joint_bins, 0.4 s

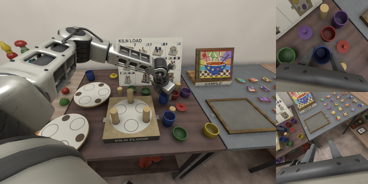R joints 148 105 -115 129 -88 83 12, 371 -367 292, 61 19 -77, 30 -95 0, 44. L joints 93 36 -112 91 -104 52 43, 551 146 61, 36 -13 -92, -34 -94 0, 54. Torso joints 375. Base. Head 32 43. Camera 111 44 474, 63 39 -68, 53 -85 0

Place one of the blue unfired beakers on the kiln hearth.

128 127 128 127 129 128 128 102 157 156 132 165 142 149 126 112 127 128 128 128 128 128
